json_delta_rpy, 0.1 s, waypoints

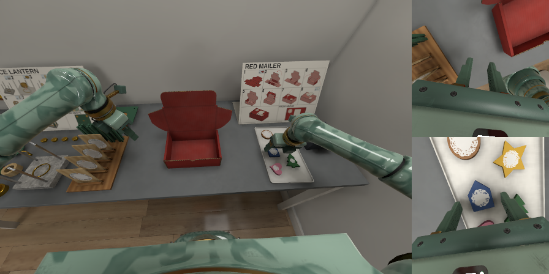R 467 -338 39, 21 -1 -98, -8 -100 -1, 76. L 472 250 182, 9 -14 -99, -58 -81 6, 30. Base. Head -3 53. Camera 157 -4 571, 60 -3 -80, -5 -100 0

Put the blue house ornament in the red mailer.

{"right": {"position": {"x": -0.2, "y": 0.0, "z": -20.4}, "rotation": {"roll": 0.0, "pitch": -0.2, "yaw": 0.0}, "grip": 0.60}, "left": {"position": {"x": 0.0, "y": -0.5, "z": -0.4}, "rotation": {"roll": 0.0, "pitch": -0.5, "yaw": 0.1}}, "head": {"pan": 0.1, "tilt": 0.4}}
